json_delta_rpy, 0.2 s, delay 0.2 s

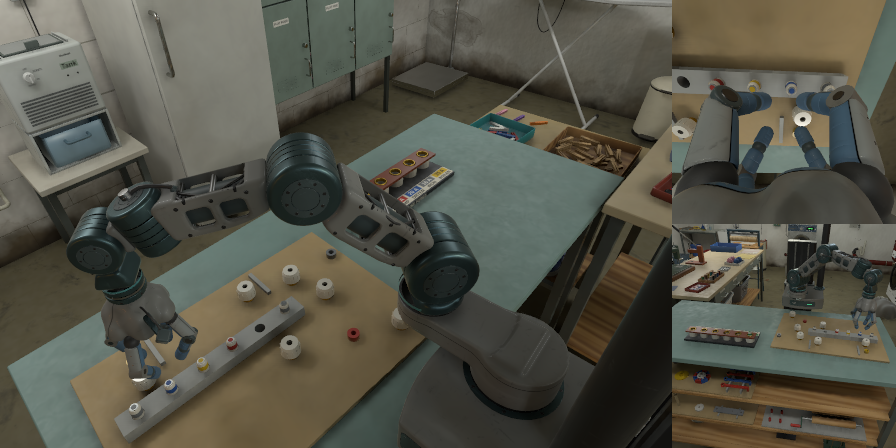R 522 381 122, 0 -1 -100, 72 70 -1, 50, tips 0 -35 157, 34 0 157, 0 34 157, -35 0 157. Base. Camera -34 474 771, 56 -54 -64, -72 -69 -4

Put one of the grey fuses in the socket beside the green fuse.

{"arm": {"position": {"x": -4.6, "y": 22.9, "z": -9.3}}}
